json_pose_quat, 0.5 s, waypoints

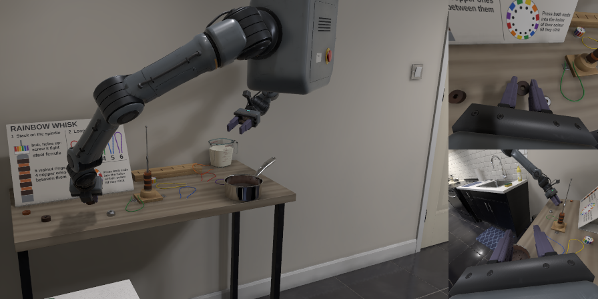R 288 -250 246, 7 96 -29, 100 -5 7, 43. L 605 209 60, 44 -59 -68, -80 -60 0, 26. Base. Camera -413 1264 617, 43 -86 -26, -89 -45 2
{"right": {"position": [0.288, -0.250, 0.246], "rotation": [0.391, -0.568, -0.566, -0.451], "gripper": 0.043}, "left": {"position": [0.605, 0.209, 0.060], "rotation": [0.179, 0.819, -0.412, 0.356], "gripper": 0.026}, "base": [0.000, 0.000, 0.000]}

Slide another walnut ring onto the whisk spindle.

{"left": {"position": [0.574, 0.135, 0.166], "rotation": [0.231, 0.746, -0.534, 0.324], "gripper": 0.000}}
